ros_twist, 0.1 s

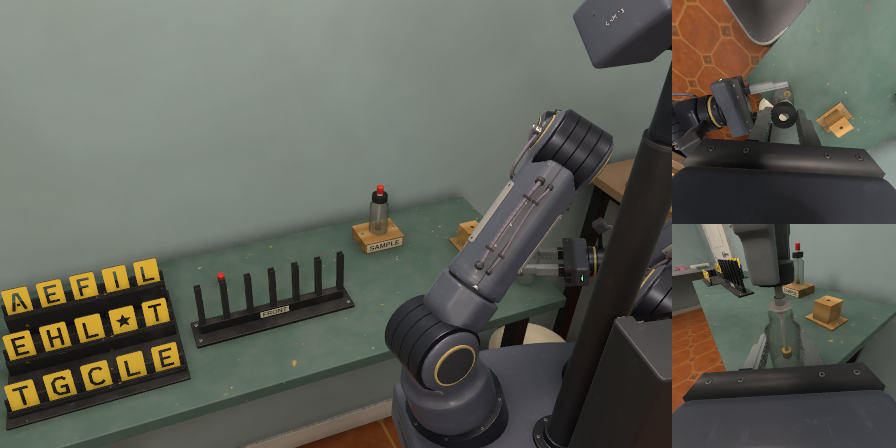R 404 -146 50, 41 89 -21, 91 -42 0, 42. L 403 -145 142, 0 0 -100, 63 78 0, 35. Base. Camera -551 468 894, 80 -16 -58, -19 -98 1

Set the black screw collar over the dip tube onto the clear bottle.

right_twist: {linear: {x: 0.000, y: 0.000, z: 0.000}, angular: {x: 0.00, y: 0.00, z: 0.00}}
right_gripper: {position: 0.037}
left_twist: {linear: {x: 0.001, y: 0.004, z: -0.080}, angular: {x: 0.00, y: 0.00, z: 0.00}}
left_gripper: {position: 0.000}
cmd_vel: {linear: {x: 0.000, y: 0.000}, angular: {z: 0.00}}
